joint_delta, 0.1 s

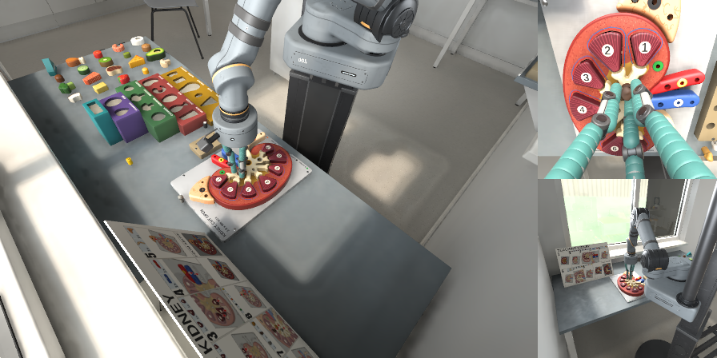R joints -63 98 52 102 -8 31 116, 440 -76 55, -1 1 -100, 35 -93 -1, 16. Torso joints 813. Base. Camera 850 178 653, -56 -22 -80, -43 90 4

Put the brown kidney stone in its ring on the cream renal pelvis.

R500500503499501496501493 B500500500
